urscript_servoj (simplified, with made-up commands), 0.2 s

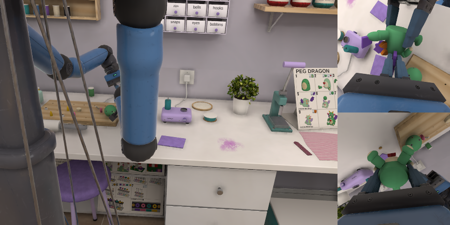R joints -30 -2 102 -14 -46 42, 558 12 114, 79 26 -56, -5 93 36, 71. L joints -4 41 53 33 -104 40, 614 56 130, -22 -51 -83, -54 77 -33, 12. Torso joints 676. Base. Camera -530 -437 626, 88 21 -42, 25 -97 4
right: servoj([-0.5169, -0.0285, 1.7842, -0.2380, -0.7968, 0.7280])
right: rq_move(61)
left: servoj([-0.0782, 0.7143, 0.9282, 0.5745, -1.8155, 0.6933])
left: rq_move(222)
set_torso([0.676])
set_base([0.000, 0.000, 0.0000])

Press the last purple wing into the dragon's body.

right: servoj([-0.5180, -0.0248, 1.7829, -0.2324, -0.7852, 0.7201])
right: rq_move(88)
left: servoj([-0.0915, 0.6924, 0.9516, 0.5889, -1.8166, 0.7096])
left: rq_move(255)
set_base([0.000, 0.000, -0.0006])
